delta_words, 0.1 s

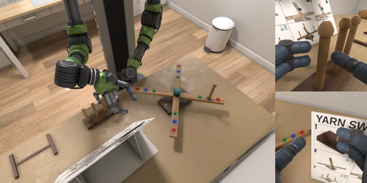R -57 572 378, 69 57 -44, -54 0 -84, 47, tips 0 -33 146, 12 31 146, -12 32 147. L -200 778 512, -24 4 -97, -97 0 24, 27, tips 0 22 129, 12 -22 130, -12 -21 131. Base. Camera 874, -3 80 60, 100 4 0

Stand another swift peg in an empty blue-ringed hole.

R right 0 open 1t500500500i500500500m500500500 L left 1 near 6 close 2t500500501i500500501m500502499 B500500500
